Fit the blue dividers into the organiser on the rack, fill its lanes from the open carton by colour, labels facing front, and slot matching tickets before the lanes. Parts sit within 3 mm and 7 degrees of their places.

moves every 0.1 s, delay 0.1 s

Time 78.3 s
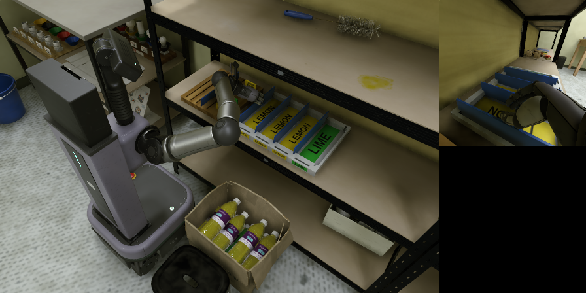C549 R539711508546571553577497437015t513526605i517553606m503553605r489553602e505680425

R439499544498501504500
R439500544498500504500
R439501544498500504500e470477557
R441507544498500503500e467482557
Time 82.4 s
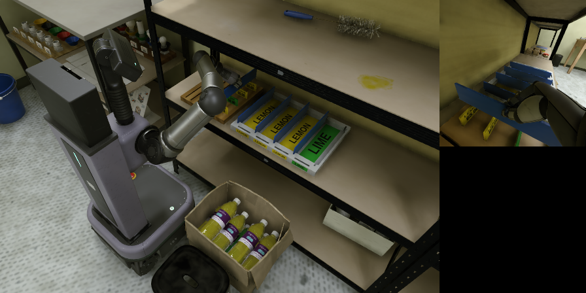C549 R523704521541577549576500436001t513532605i519545606m503546605r490546602e496667441

R556500454
R556499454500500499500
R556499454
R556499454
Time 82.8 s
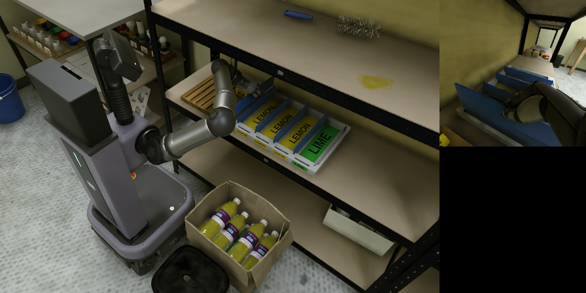C549 R541704507541577549576500436001t513532605i519545606m503546605r490546602e502675426

R556500454e509533465
R556499454e510538470
R556500454e509538475
R556500454
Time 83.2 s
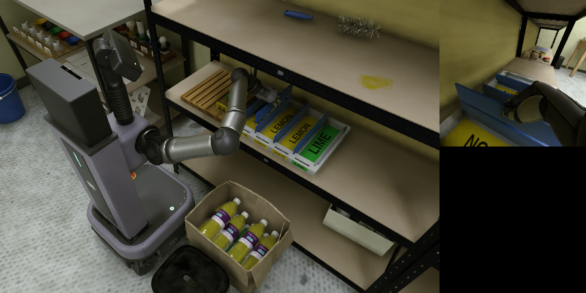C549 R562704490541577549577500436001t513532605i519545606m503546605r490546602e506689412

R556499453
R556499454
R557499454
R557499454
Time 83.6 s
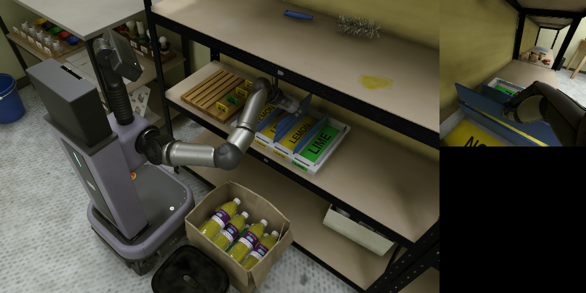C549 R578704477541577549577500436001t513532605i519545606m503546605r490546602e507694408

R556499454
R555500454
R553504456
R548510461
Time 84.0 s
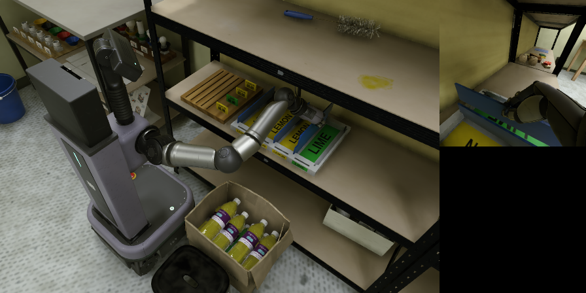C549 R599704460541577549577500436001t513532605i519545606m503546605r490546602e507696408

R534520472
R519528484
R507524494
R501515499
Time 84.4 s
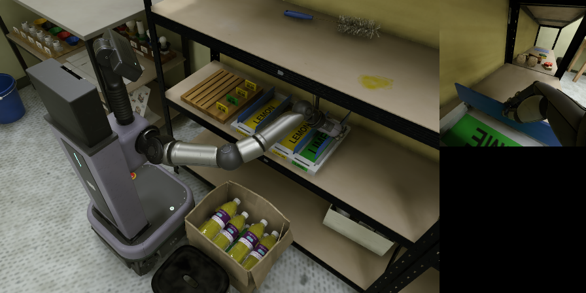C549 R609710452541577549577500436001t513532605i519545606m503546605r490546602e508697410

hold
hold
hold
hold
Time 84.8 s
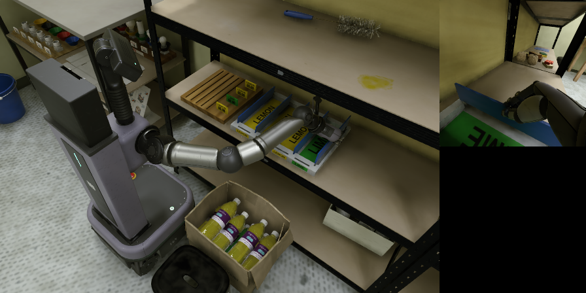C549 R610714451541577549576500436001t513532605i519545606m503546605r490546602e509699409

R499500500
R499502499500499499500
R499503499
R500502499499500500500
R500501500
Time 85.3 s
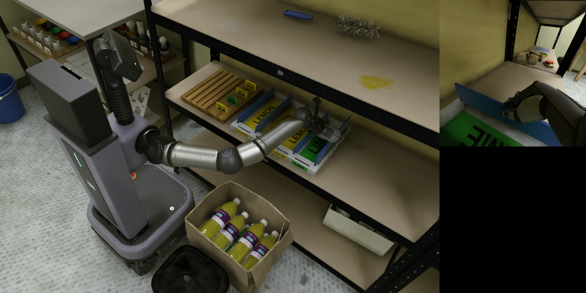C549 R610715451541577549577499436001t513532605i519545606m503546605r490546602e508699408

R500500500499501501500
R500501500499501501500
hold
R500500501
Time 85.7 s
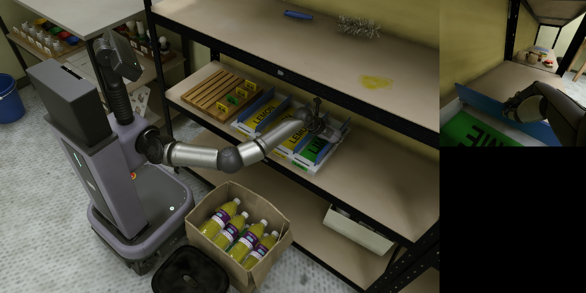C549 R610716451541578548576499435001t513532605i519545606m503546605r490546602e509699409

R499500503499500501500
R499500504
R500500503
R500500502500501500500
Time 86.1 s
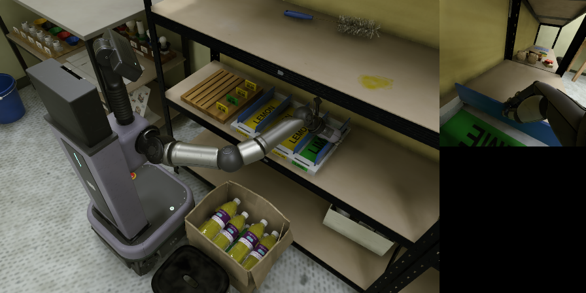C549 R610716452540578547576500435001t513532605i519545606m503546605r490546602e509698410

hold
hold
hold
hold
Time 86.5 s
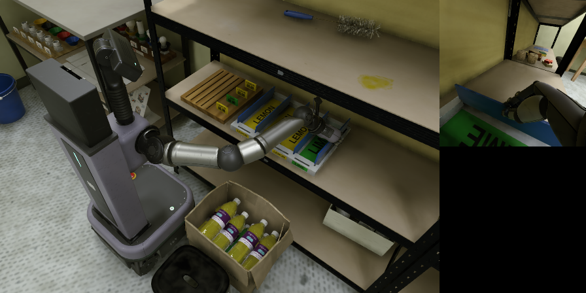C549 R610716452541578547576500435001t513532605i519545606m503546605r490545602e509698410

R499500500500500498500
R498501500501499497500
R498502499
R499502499501499498500
R499502499
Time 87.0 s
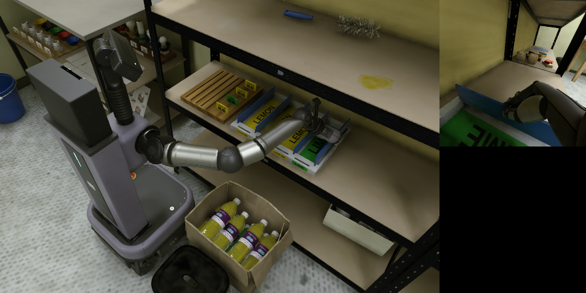C549 R610717452542577548576498435001t513532605i519545606m503546605r490545602e509700409

R500501499501499499500
R500500499502499499500
R500500499
R499500500501500499500
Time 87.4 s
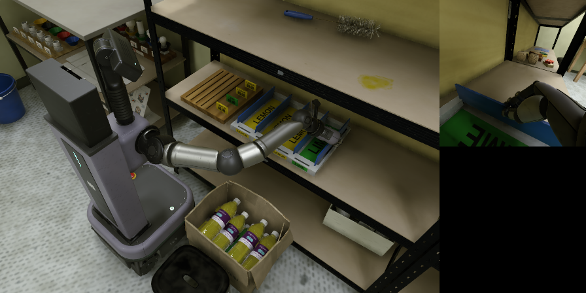C549 R610717451543576549577498436001t513532605i519545606m503546605r490545602e509700408

R498500501501501499500
R497501501
R498501500501501499500
R499500499501500499500
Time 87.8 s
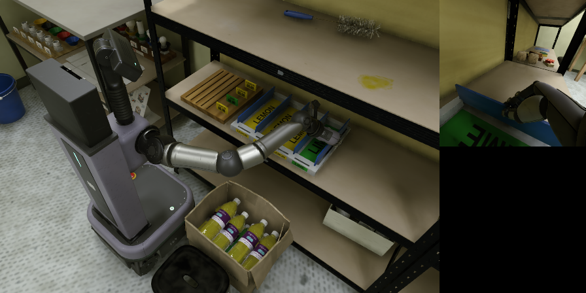C549 R610718451544575550576499435001t513532605i519545606m503546605r490545602e508701407

hold
R499499500
hold
hold
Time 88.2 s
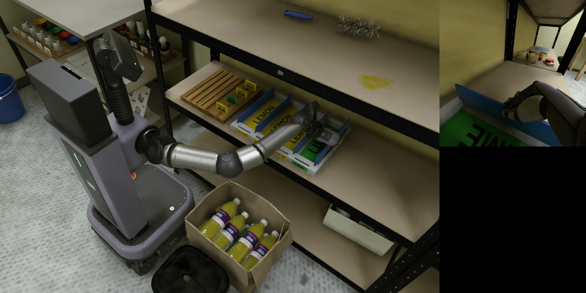C549 R610718451544574550576499435001t513532605i519545606m503546605r490545602e508702406

hold
R499502500t501511496m500499500
R499504500
R500507500499500500500
R500508501t501508497i499495498
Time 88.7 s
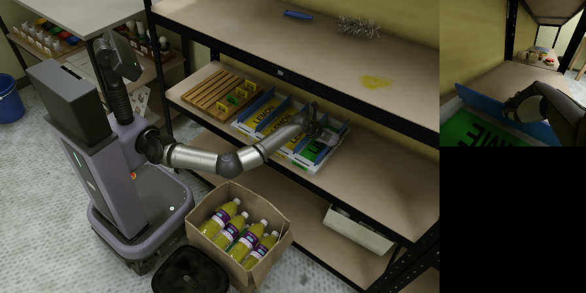C549 R610719451544574550576499435001t513532605i519545606m503546605r490545602e508702406

Rt500503500i500498500m500500499r500499500
Rt500499500i500501500m500501500r500501500
R499501500t500499500i500503501m500503500r500503500
Rt500498499i500505500m500504500r500504500
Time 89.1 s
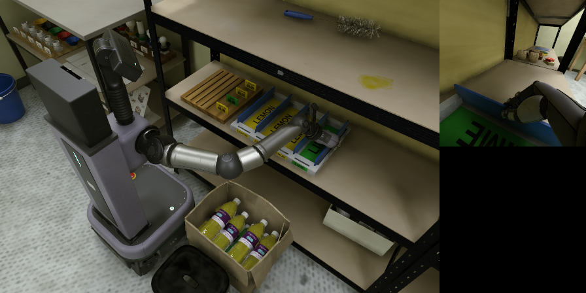C549 R610721451544575550576498435004t513529606i518544606m503547605r490546602e508703406

Rt500497499i500509501m500505500r500505500
Rt500494499i500514500m500507500r500507500
Rt500496500i500512500m500504501r500505500
Rt500498500i500504498
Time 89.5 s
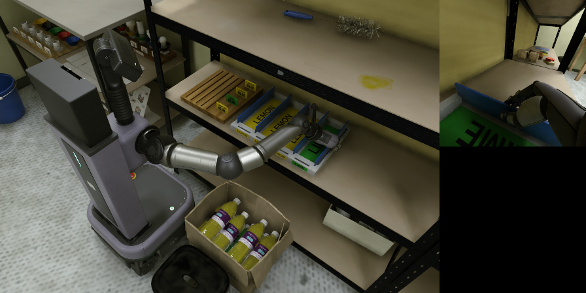C549 R610721451544575550576498435017t513525605i518555607m503554605r490553602e508703406

Ri500499498
R499496500
R496485497
R492473493500500501500t500497500i500503500m500504500r500504500
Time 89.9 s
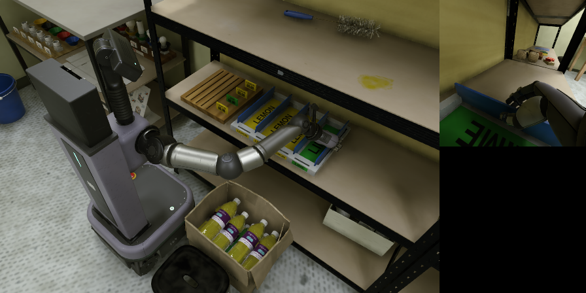C549 R610721451544575550576498435017t513525605i518554605m503554606r489554602e508703406

R483468486500501503500t500488500i500512500m500512500r500511500
R472472479500503505500t500480500i500519500m500516500r500516500
R460486473500505509500t500475500i500525500m500520501r500522500
R450501467500507512500t500478500i500521500m500521500r500518500
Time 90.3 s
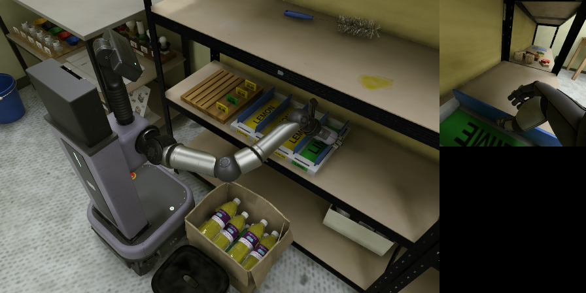C549 R602712445542577549575502433051t513507605i518573606m503570606r489570602e506705401

R443511465500507514500m500516499r500514500
R440515463500508515500r500509500e487547478
R439516463500507517500e484537479
R439517462499506518500e481530479
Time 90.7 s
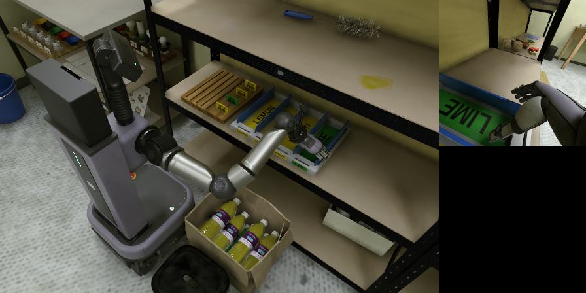C549 R584716434533582546568514428079t513494604i518586605m503585605r489585603e502720394

R438516464499503520500
R440515468500500521500e482522484
R450511477500497519500e486514488
R462508485500495516500e488501488
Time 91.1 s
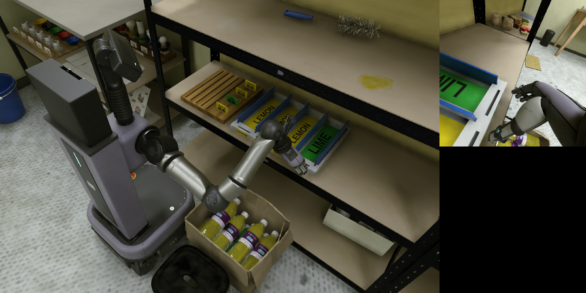C549 R565721423516587546562527427080t513493604i518586605m503586605r489586603e496727388

R471506491500494514500e488493487
R475504494501493513500e486488485
R475503497501490515500e486482485
R473504500502487516500e487479486
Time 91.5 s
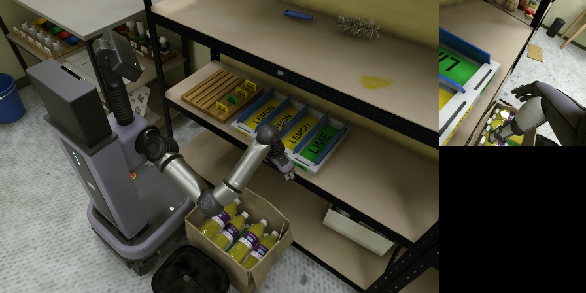C549 R555723421499588547563538432080t513493604i518585605m503586605r489586603e492724384

R473508502502484518500e488482488
R472513504502482517500e489487490
R472525505501480515500e482490486
R471538506500479513500e475490482
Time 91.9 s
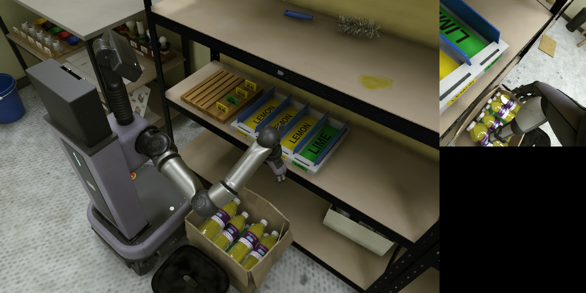C549 R546727422474585546566551445080t513493604i518585605m503586605r489586603e488719380

R472552505499480508500e470493481
R475561504498482504500
R478567503497485499500
R481570503497487496500
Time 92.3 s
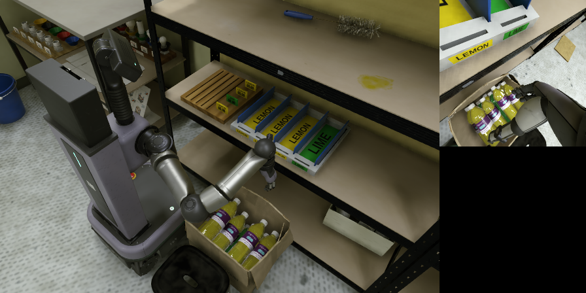C549 R537745423459583538573554458080t513493604i518585605m503586605r489586603e478718374

R482571503497488495500
R484567504497488495500
R488549503498491496500
hold
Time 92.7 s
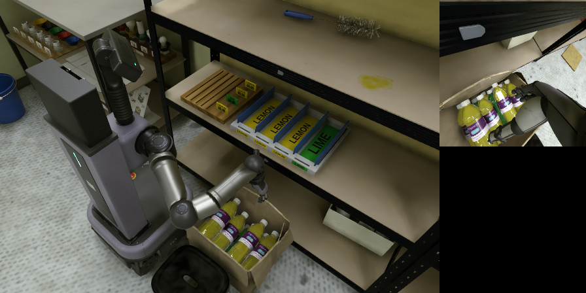C549 R532767423459586529580549467080t513493604i518585605m503586605r489586603e471721371

hold
hold
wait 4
R501500500
hold
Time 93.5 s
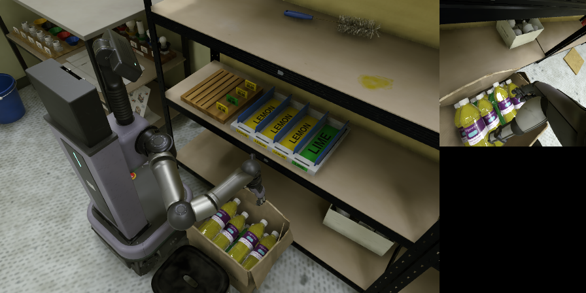C549 R531770423460587529581548468080t513493604i518585605m503586605r489586603e470721371

hold
hold
hold
B500502495
B502507482
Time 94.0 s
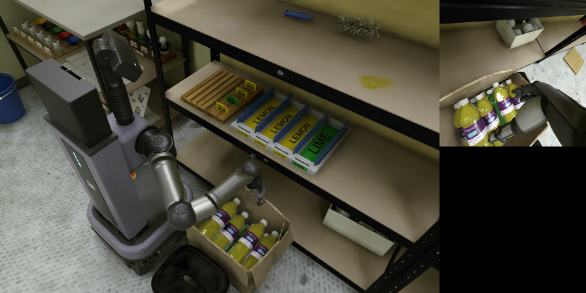C549 R532770423460587529581548468080t513493604i518585605m503586605r489586603e470721370

B505514464
B508520449
B510524440
B510524439
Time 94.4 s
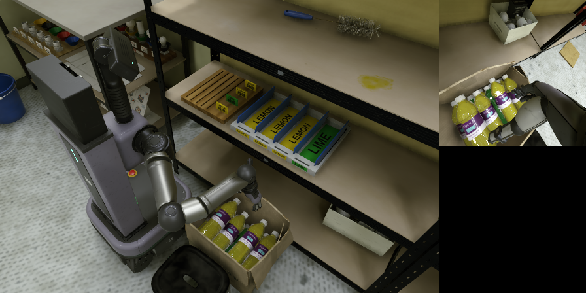C549 R525770415463587533577548459080t513493604i518585605m503586605r489586603e455721370

B508522446
B506516459
B503508478
hold
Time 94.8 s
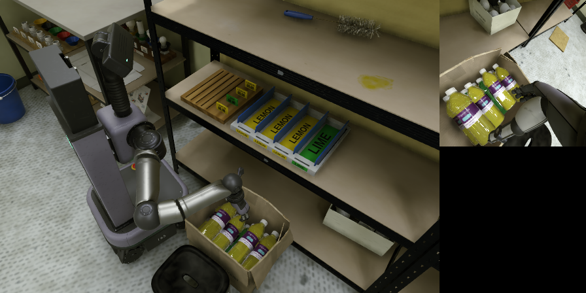C549 R515770406468587538571548449080t513493604i518585605m503586605r489586603e443721371

hold
hold
hold
hold
